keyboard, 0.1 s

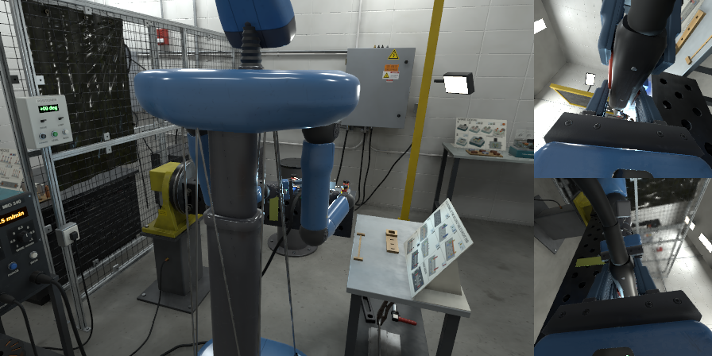R 178 541 1430, -74 7 67, -7 -100 2, 39. L 204 541 1499, 99 -8 10, 9 100 -3, 46. Base. Camera 791, 0 31 95, 100 -1 0

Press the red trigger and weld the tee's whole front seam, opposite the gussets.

R> d1 x10 L> s1 x9
